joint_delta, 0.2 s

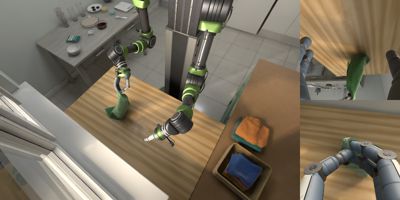R joints 0 -13 130 52 -86 67, 492 -106 1046, 70 22 -68, 29 -96 -1, 0, tips 0 -3 141, 12 7 145, -12 2 144. L joints 13 18 97 38 -88 163, 583 220 1013, -14 -38 -91, 94 -35 0, 126, tips 0 72 146, 12 -71 147, -12 -71 147. Torso joints 708. Base. Camera 820 407 1833, -40 -35 -85, -57 82 -7

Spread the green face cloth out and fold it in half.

R463491538480509484500t500513493i500487494m500491496 L500500500500500500499t500500500i500500500m500501500 B500500500
